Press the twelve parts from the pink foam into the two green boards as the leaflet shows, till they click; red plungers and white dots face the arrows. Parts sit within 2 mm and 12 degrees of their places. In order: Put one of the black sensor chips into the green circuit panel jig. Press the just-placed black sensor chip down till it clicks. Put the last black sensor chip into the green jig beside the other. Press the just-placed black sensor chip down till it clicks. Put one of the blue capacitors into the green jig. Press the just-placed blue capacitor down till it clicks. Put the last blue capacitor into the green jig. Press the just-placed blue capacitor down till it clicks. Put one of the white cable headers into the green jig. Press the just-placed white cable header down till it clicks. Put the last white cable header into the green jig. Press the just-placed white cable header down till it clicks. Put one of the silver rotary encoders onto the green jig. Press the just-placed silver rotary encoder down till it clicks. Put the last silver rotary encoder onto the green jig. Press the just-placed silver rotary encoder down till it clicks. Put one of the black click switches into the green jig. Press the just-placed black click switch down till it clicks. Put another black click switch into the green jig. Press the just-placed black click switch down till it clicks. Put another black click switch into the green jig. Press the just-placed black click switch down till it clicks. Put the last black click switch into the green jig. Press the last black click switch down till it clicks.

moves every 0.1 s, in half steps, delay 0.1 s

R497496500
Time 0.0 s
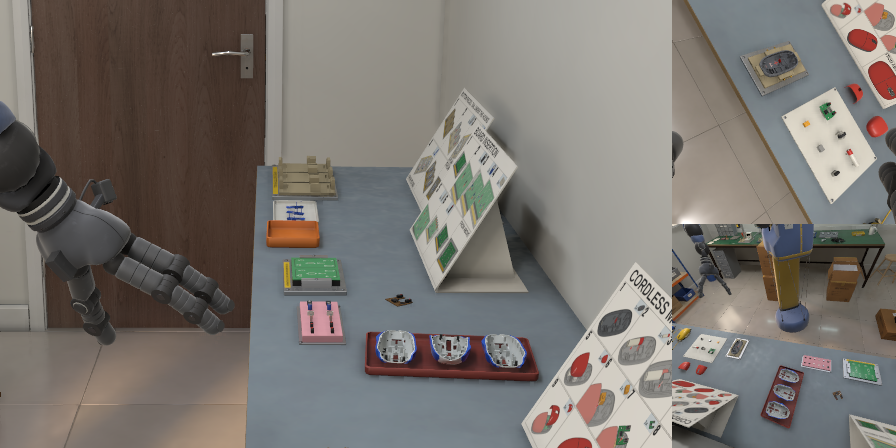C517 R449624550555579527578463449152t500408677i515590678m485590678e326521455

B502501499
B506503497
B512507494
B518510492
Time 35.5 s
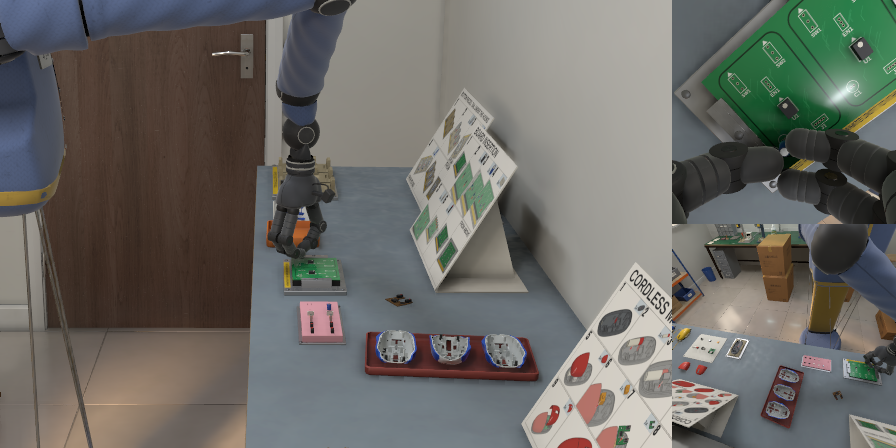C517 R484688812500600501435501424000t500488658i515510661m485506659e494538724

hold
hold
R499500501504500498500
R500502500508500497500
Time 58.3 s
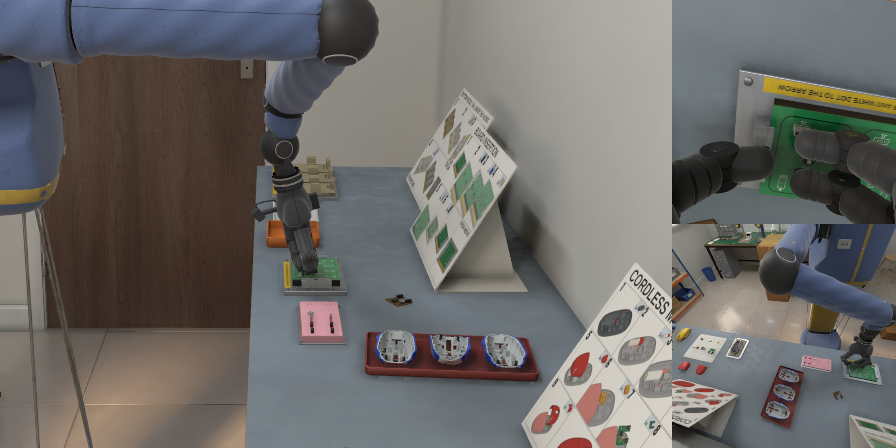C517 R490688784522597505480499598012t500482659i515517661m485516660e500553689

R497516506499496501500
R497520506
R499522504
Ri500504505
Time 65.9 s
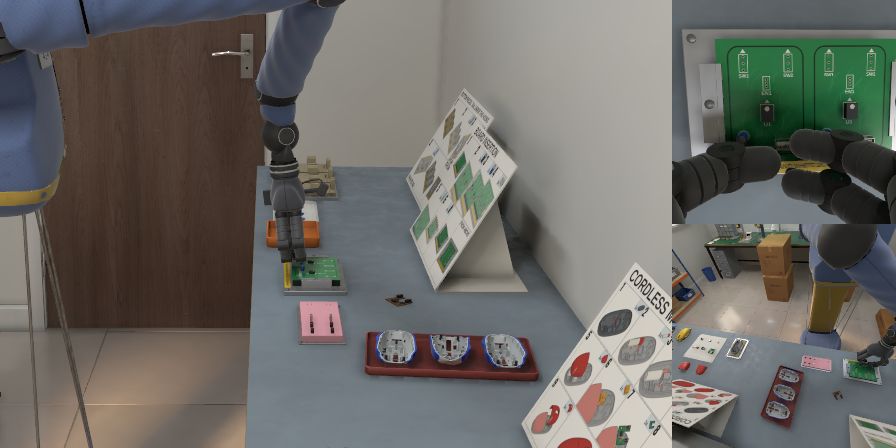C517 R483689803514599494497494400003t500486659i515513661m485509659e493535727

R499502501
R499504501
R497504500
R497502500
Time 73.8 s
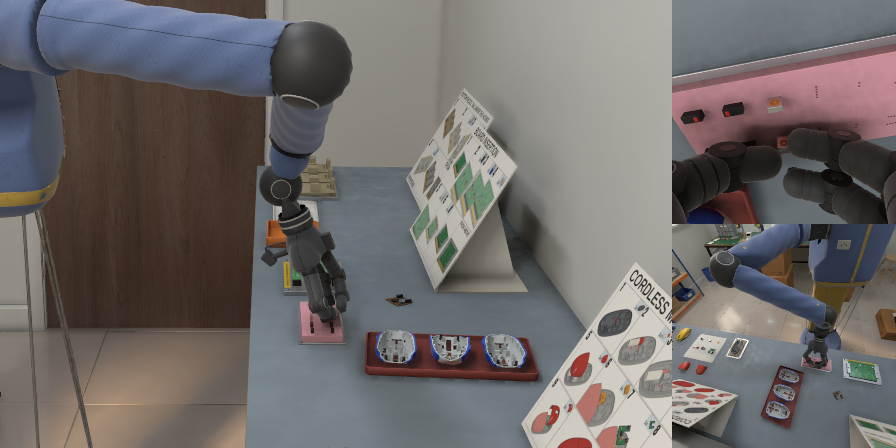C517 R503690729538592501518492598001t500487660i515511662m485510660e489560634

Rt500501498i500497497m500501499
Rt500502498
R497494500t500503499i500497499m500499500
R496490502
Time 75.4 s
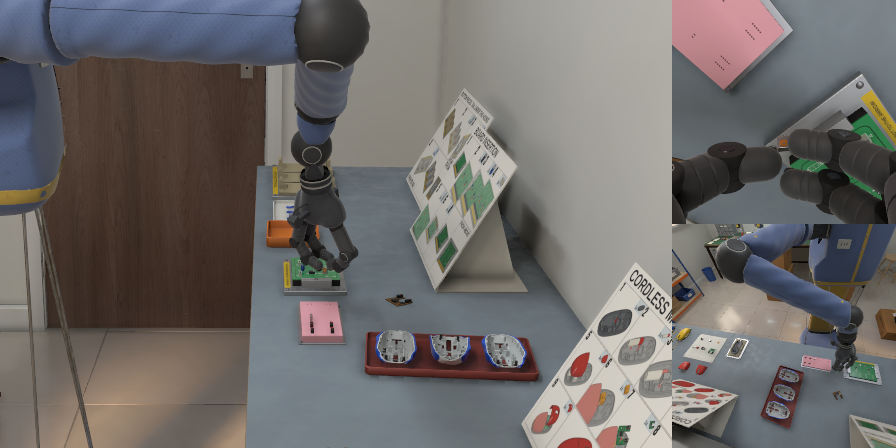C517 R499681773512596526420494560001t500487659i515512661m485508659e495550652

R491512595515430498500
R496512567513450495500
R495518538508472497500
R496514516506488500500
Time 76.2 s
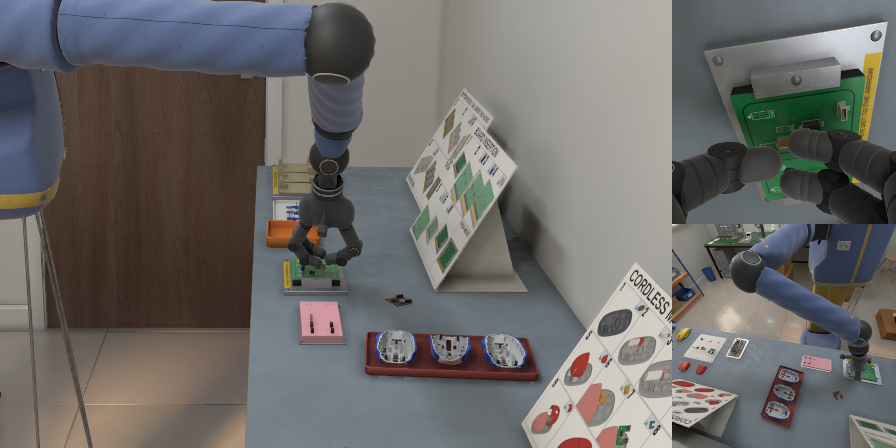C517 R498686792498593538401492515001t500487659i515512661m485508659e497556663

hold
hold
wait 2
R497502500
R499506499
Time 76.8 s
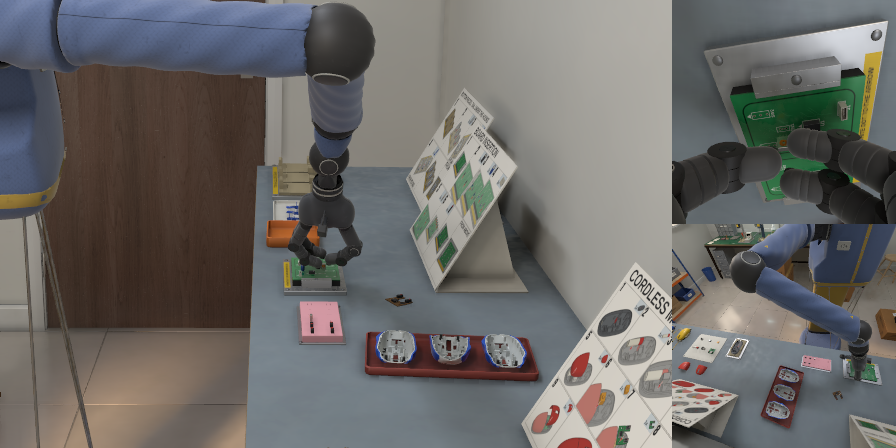C517 R498686792498593538401492515001t500487659i515511661m485508659e497557663

R499506499499500499500
R497504500
R497504503
R499502501
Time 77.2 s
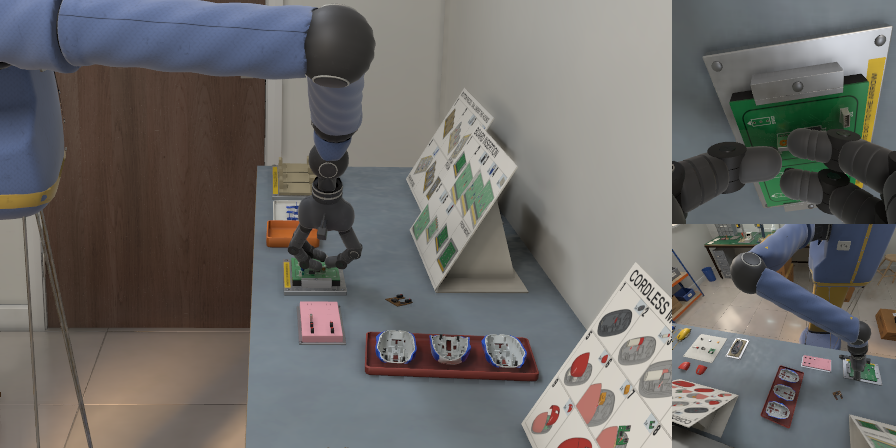C517 R497688792499593537401493515001t500487659i515511661m485508659e497557663

hold
hold
R499500501
hold
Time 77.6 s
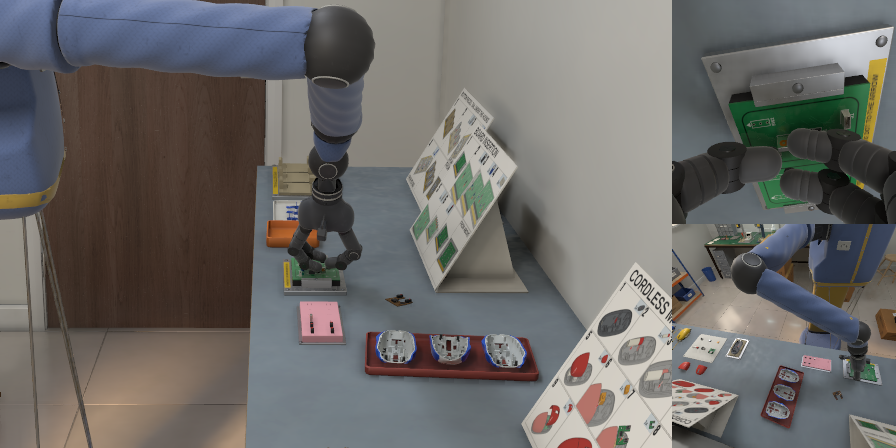C517 R498688792499593537401493515001t500487659i515511661m485508659e497558663

hold
R499498501
hold
hold
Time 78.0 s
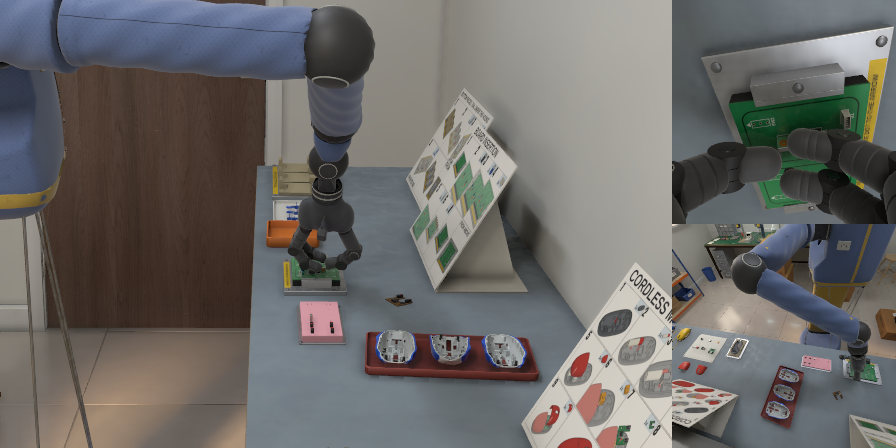C517 R498688792499593537401493515001t500487659i515511661m485508659e497558663

hold
hold
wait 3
R499498501500498500500t500501500i500496498
R499498501500496500500i500499499
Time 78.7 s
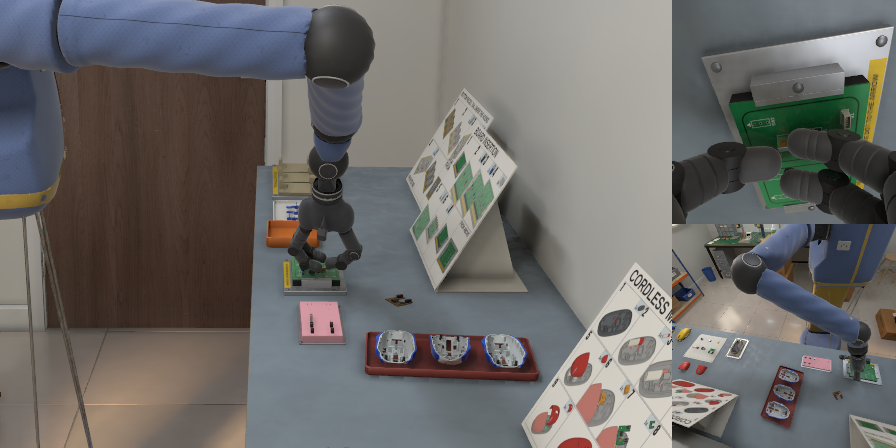C517 R498688792499593537401493515001t500487659i515511661m485508659e497558663

R499496501500498500500t500499500i500501500m500501500
R499494501500504500500t500497500i500503500m500503500
R500488503496504499500t500496500i500504500m500504500
R502486504491502498500t500495500i500506500m500507500
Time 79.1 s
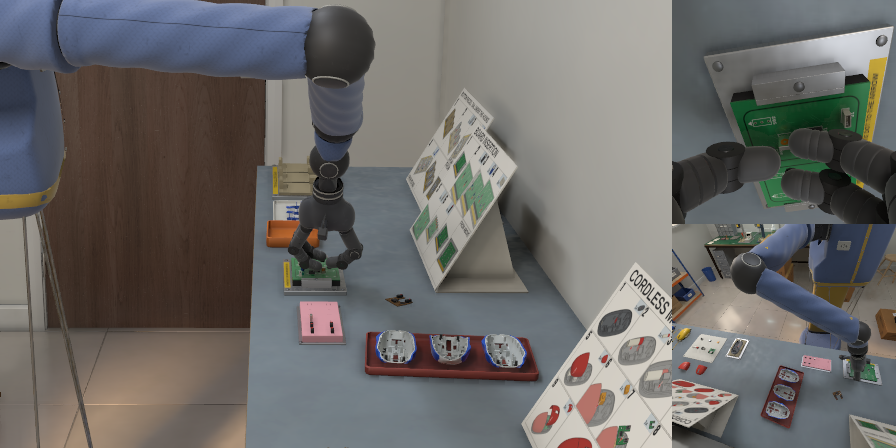C517 R498688791499593537401492515004t500485659i515513661m485510659e497558663

R510492509479500497500t500497499i500504499
R516500512467500494500t500499500i500502499m500504501
R516502515469500496500i500500499
R509504508477502495500
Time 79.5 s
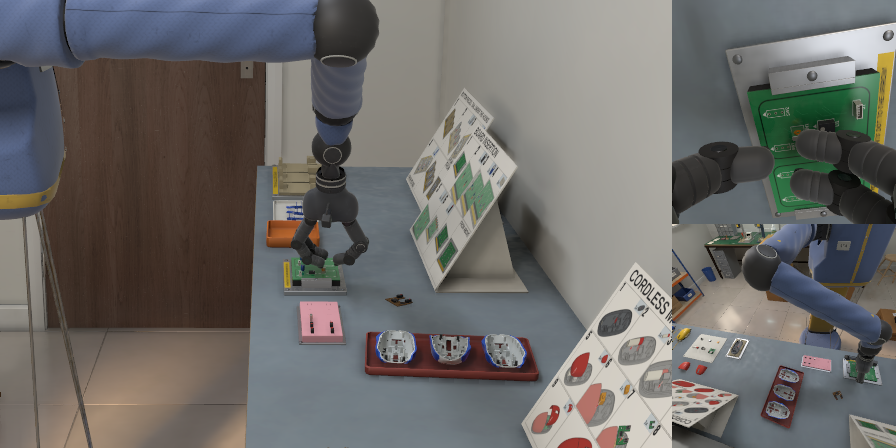C517 R501687793501598521401498516012t500482659i515517660m485516660e499552676

R501510501487502496500
R497514500
R496520502i500500501e501514514
R496522502e500512511
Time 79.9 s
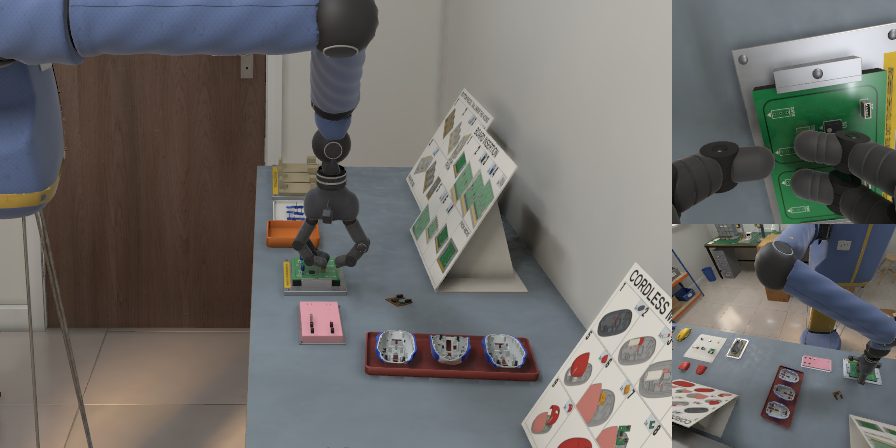C517 R501688793502599513401500517011t500482659i515516657m485516660e499550687

R497518503i500501505
Ri500503507
Ri500504508
Ri500505509
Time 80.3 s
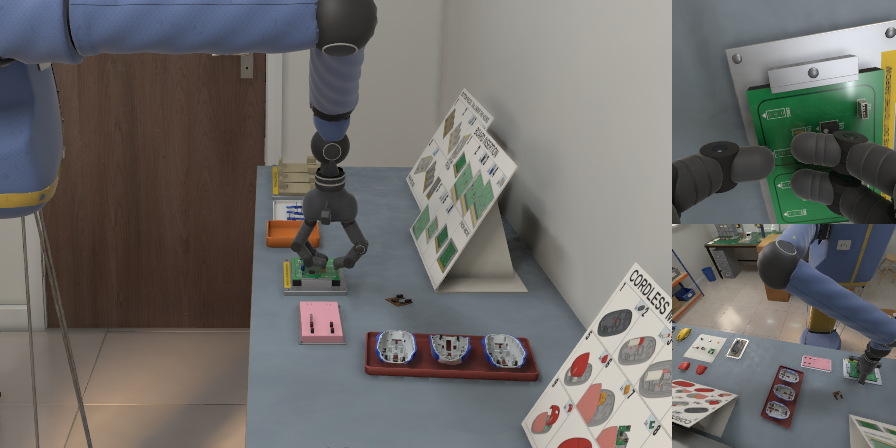C517 R500689794502599513401500517011t500482659i515514655m485516660e499550689

R503512500i500505510
R504502498i500506511
R507492498i500506510
R504484498i500506508
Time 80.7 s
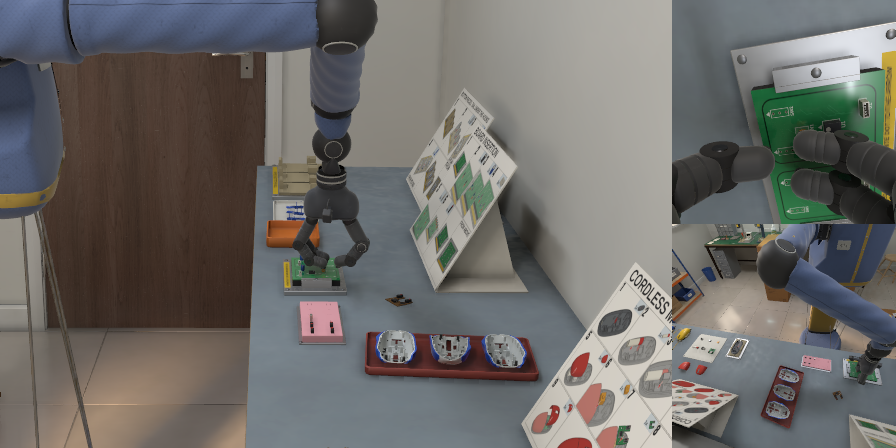C517 R501688793502599512401500517012t500482659i515516660m485516660e499549689

R498478493501504499500
R492474471501522496500i500502502
R488472443500542494500i500497496
R483480412501562493500i500496494e494496427
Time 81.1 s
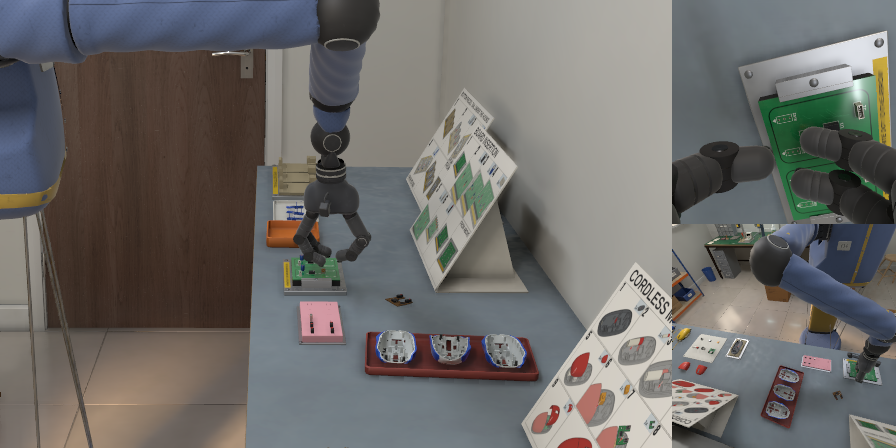C517 R502683789506599512404502529014t500482659i515521666m485516660e499547684

R481488390502578491500e490500410
R481494382505586488500e487510404
R481496385507586487500e486520411
R481500385509584487500e483536409
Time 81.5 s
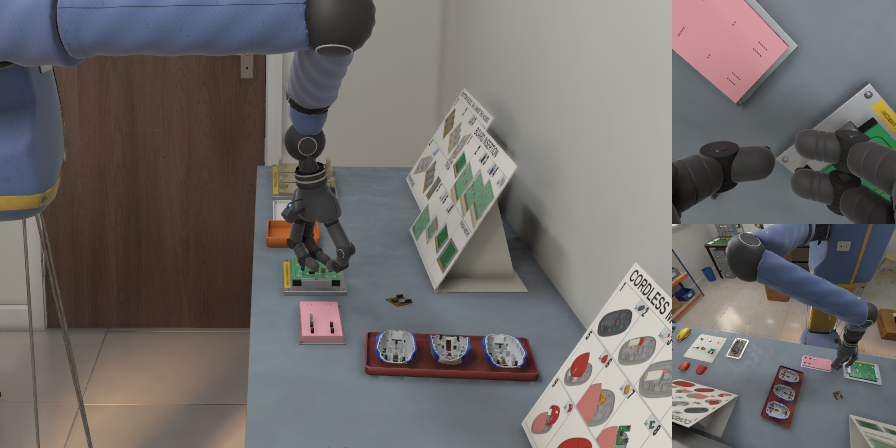C517 R498681764519598509437505578012t500482659i515517661m485516660e497546665

R481502382512586487500e479534407
R479510386515582487500e477526416
R483514400516572485500e477524427
R487522420512556487500e482530446
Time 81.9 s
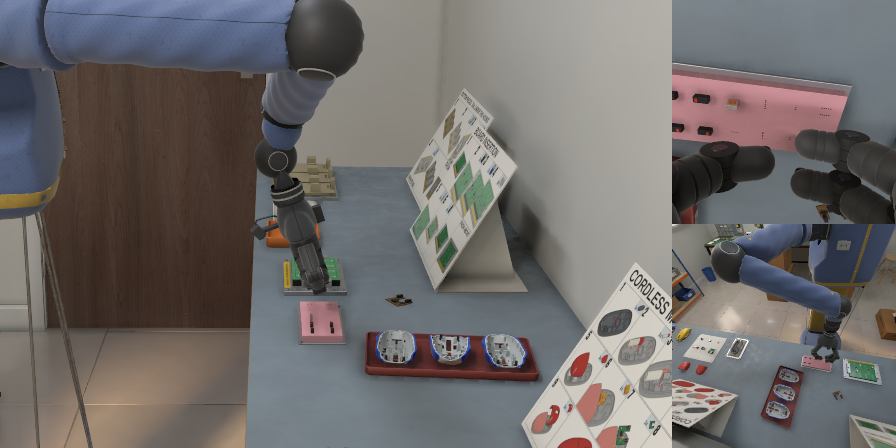C517 R495682739533594503495498600012t500482659i515517661m485516660e492552645

R492526452508534491500e489528465
R495524479504516496500
R497518494499506499500
R499510501
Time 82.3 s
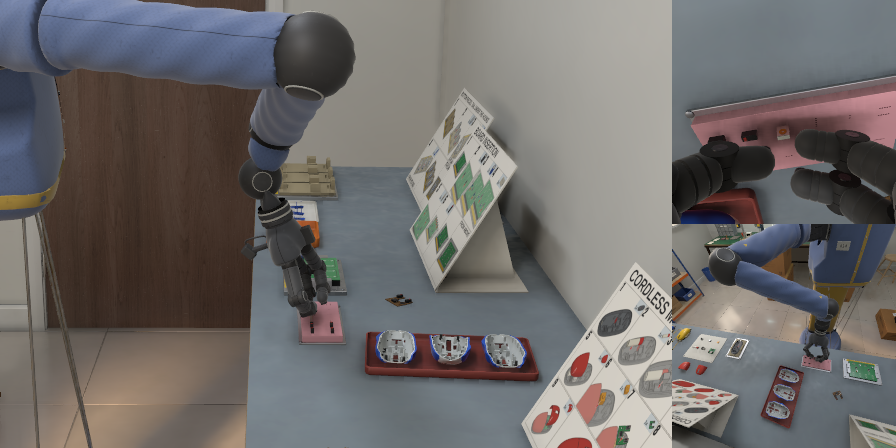C517 R493688729538592501517492598012t500482659i515517661m485516660e489557636

R497502503500500500500
hold
hold
R499498501
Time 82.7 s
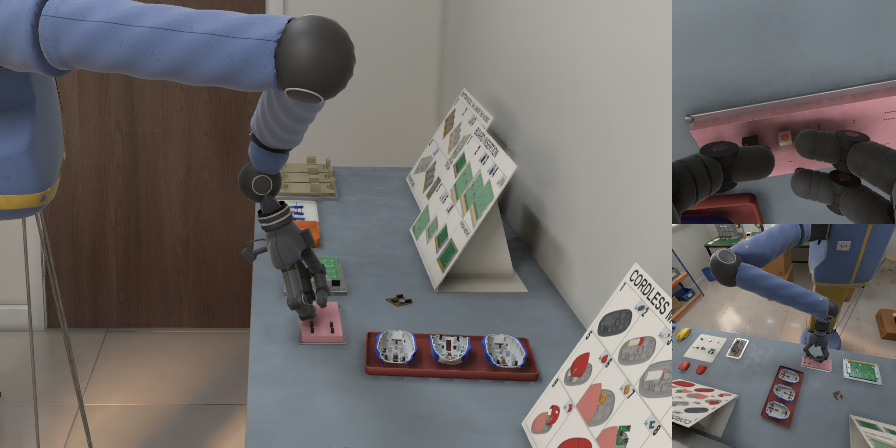C517 R493689729538592501518492598012t500482659i515517661m485516660e490559637

hold
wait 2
R497502503
R500508503
R499506501501500501500
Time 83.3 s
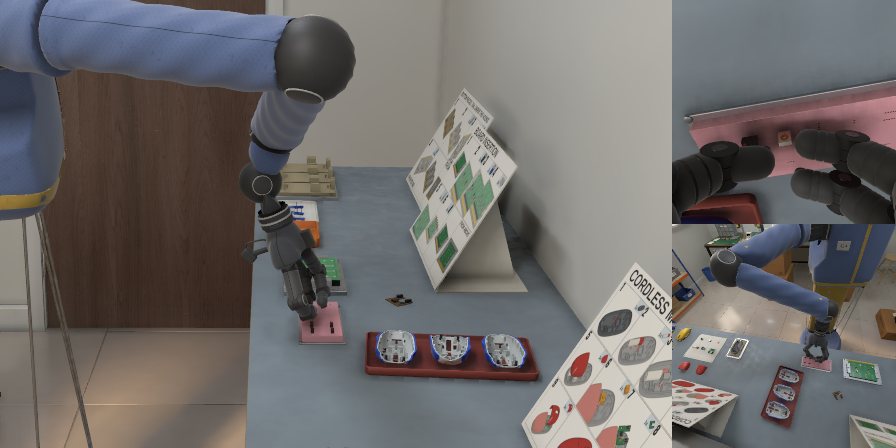C517 R493689729538592501517492598012t500482659i515517661m485516660e490559637

R499502501
hold
hold
hold
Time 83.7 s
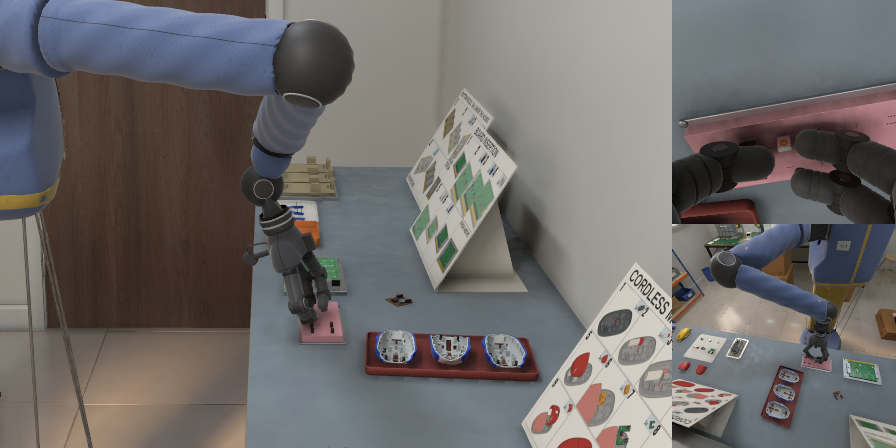C517 R494690729538593501518492598012t500482659i515517661m485516660e489560636

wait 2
Rt500505500i500494500m500495500
hold
Rm500495500
Rt500504500i500494500m500495500
Rt500504500i500498500m500495500
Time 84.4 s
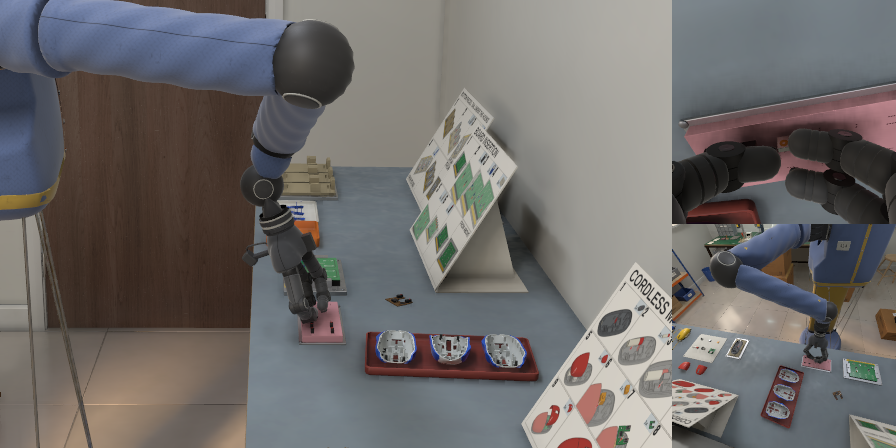C517 R494690729538593501518492598003t500486659i515512661m485512660e489560636

Rt500500498i500498498m500500499
Rt500501498i500497497m500500499
Rm500501499
R496496502t500504499i500495499m500498500
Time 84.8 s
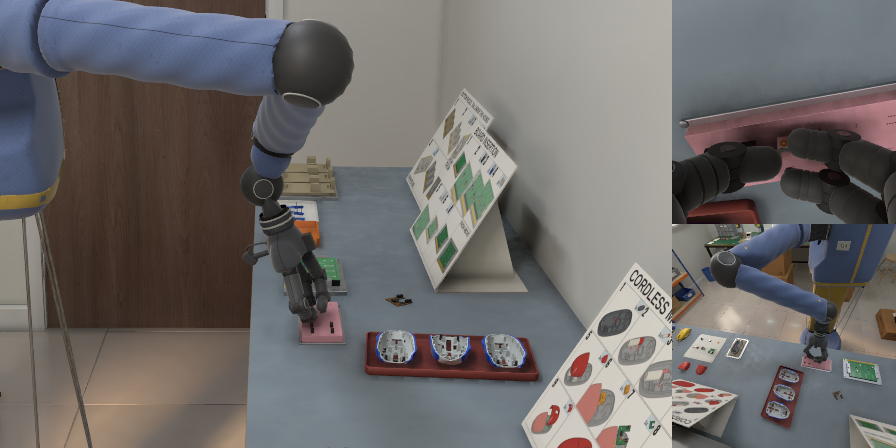C517 R494690729538593501518492598001t500486659i515511661m485509659e489560636

R496490502
R497480503i500495498
R499468504497498500500t500503498
R499464518497490503500
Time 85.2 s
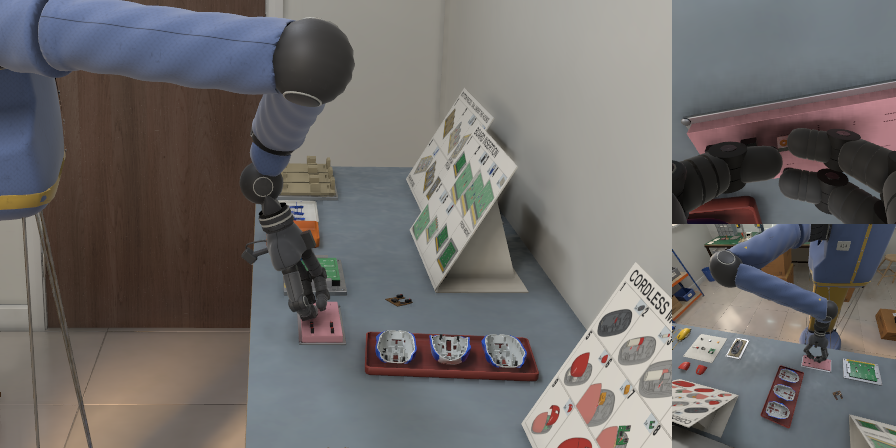C517 R494689729538593501517491598000t500487659i515511662m485507659e489559636

R500468541497478506500e506476508
R502476569495460509500e510480525
R504480599493444510500e515490540
R504488620496432510500e516502545
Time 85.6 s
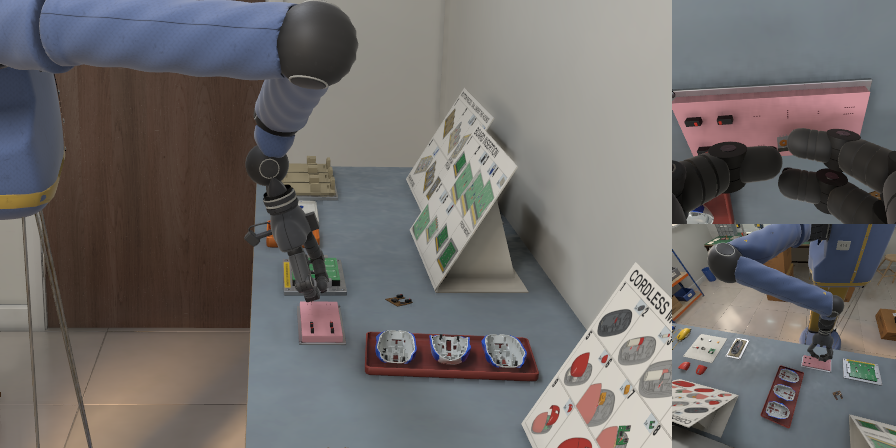C517 R494682738534594505500495600000t500487659i515511662m485507659e491553640

R503494636499422510500e518508552
R505496643502416507500e518506560
R505498643504414504500
R506496641509416502500
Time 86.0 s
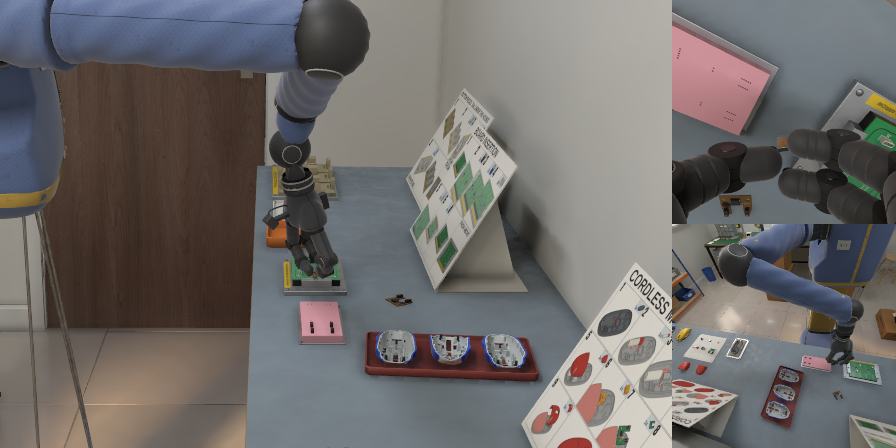C517 R495681767520596518446496584000t500487659i515511662m485507659e495553655

R506498636511420500500e513516563
R504502623514428497500e511512562
R503508606514440497500
R503514576513456495500
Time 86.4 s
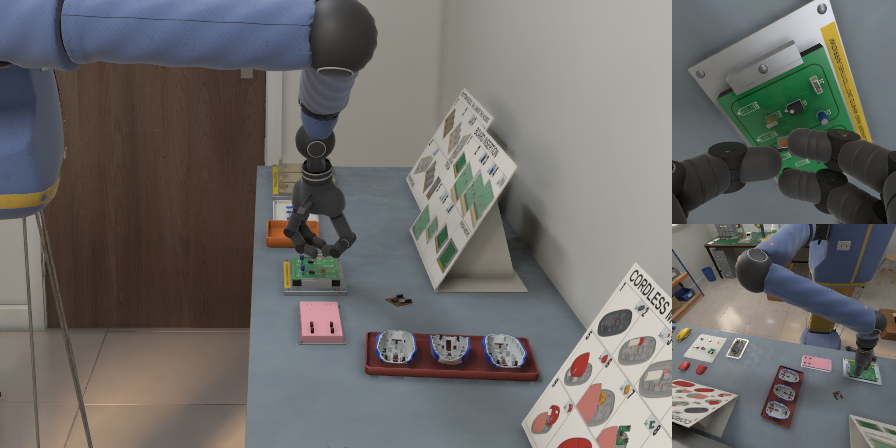C517 R496682796505595531408492539000t500487659i515511662m485507659e498555671

R501518544508474497500
R500516521506488497500
R499512507504496498500
R497508500
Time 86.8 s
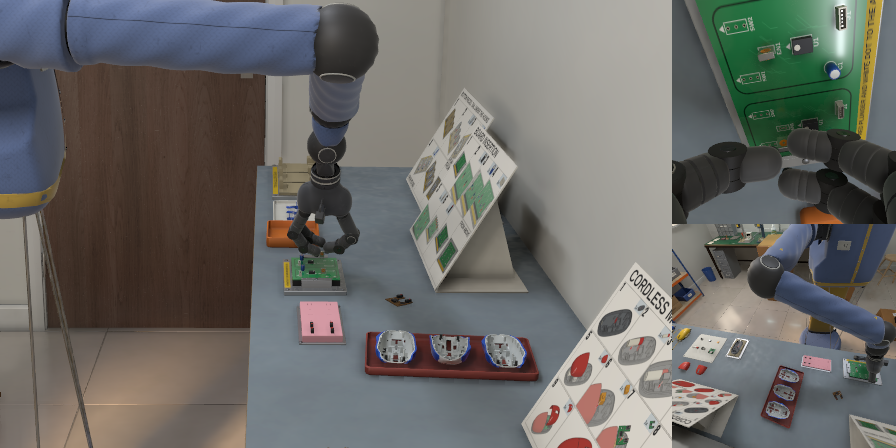C517 R497685808499593537402493516000t500487659i515511662m485507659e499559678

R497504500
hold
hold
hold
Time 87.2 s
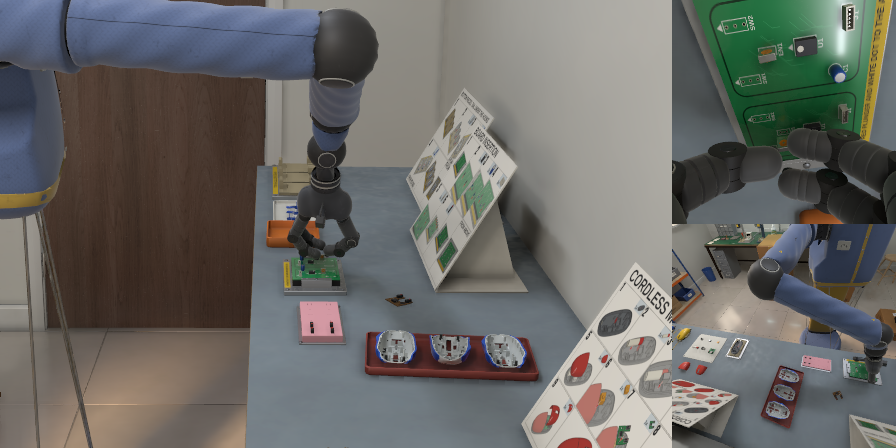C517 R497687808499593537401493516000t500487659i515511662m485507659e499560677

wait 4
R497500503
R497504503
R499504501
R497504500
